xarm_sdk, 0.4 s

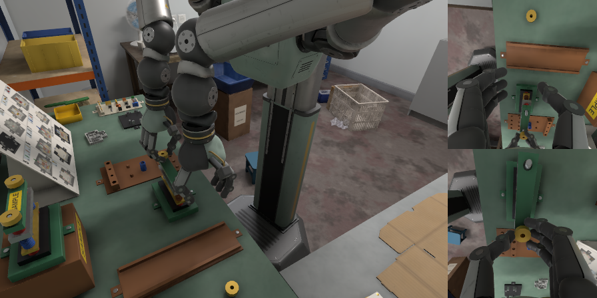R 469 -15 145, 4 -1 -100, 100 -5 4, 23, tips 0 -21 145, 23 12 145, 0 20 148, -23 13 145. L 498 221 182, -4 1 -100, 98 -21 -4, 52, tips 0 36 145, 23 -34 146, 0 -34 147, -23 -34 146. Base. Camera 750 564 600, -54 -61 -58, -75 66 0
right.set_servo_cartesian([468.7, -14.7, 145.2, 177.7, 0.3, 87.2])
right.set_gripper_position(158)
right.move_thumb(0.0, -20.7, 145.2)
right.move_index(23.0, 12.3, 144.9)
right.move_middle(0.0, 20.4, 147.9)
right.move_ring(-23.0, 12.8, 145.1)
left.set_servo_cartesian([498.3, 220.6, 182.4, -177.7, -0.3, 77.8])
left.set_gripper_position(352)
left.move_thumb(0.0, 35.8, 145.1)
left.move_index(23.0, -34.2, 146.3)
left.move_middle(0.0, -34.1, 146.5)
left.move_ring(-23.0, -33.7, 146.1)
base.move(0.0, 0.0, 0.0)

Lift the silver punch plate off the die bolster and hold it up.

right.set_servo_cartesian([469.4, -15.1, 161.6, 177.5, 0.2, 86.7])
right.set_gripper_position(56)
right.move_thumb(0.0, -9.0, 141.1)
right.move_index(23.0, 11.6, 144.9)
right.move_middle(0.0, 7.2, 143.7)
right.move_ring(-23.0, 11.5, 145.1)
left.set_servo_cartesian([498.3, 220.5, 182.4, -177.7, -0.4, 77.8])
left.set_gripper_position(357)
left.move_thumb(0.0, 36.2, 145.1)
left.move_index(23.0, -34.6, 146.3)
left.move_middle(0.0, -33.7, 146.6)
left.move_ring(-23.0, -34.0, 146.1)
base.move(-0.1, 0.0, 0.0)
